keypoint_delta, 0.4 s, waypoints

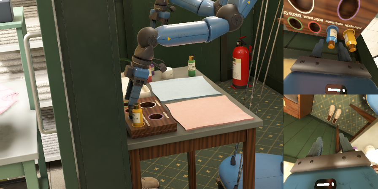R 42 508 2245, -21 98 -2, 75 14 -65, 56. L -79 548 1423, -34 94 -9, 24 0 -97, 47. Base. Camera 649, -3 35 94, 100 7 0

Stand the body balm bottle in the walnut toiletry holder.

R500500500 L504446545505501495503501507 B500500500
